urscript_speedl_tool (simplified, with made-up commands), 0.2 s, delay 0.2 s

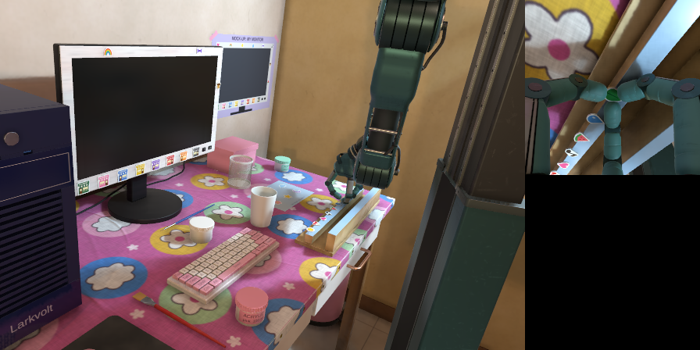R 319 513 1170, 0 100 0, 86 0 -52, 13, tips 0 -16 137, 13 7 137, -13 7 137. Base. Camera 548, 4 36 93, 99 -11 0

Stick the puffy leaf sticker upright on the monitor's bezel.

speedl(in_tool([-0.021, -0.024, -0.099, -0.05, 0.27, -0.26]), a=5)
rq_move(255)
set_thumb([0.000, 0.000, 0.000])
set_index([0.000, 0.000, 0.000])
set_middle([0.000, 0.000, 0.000])
set_base([0.000, 0.000, 0.00])
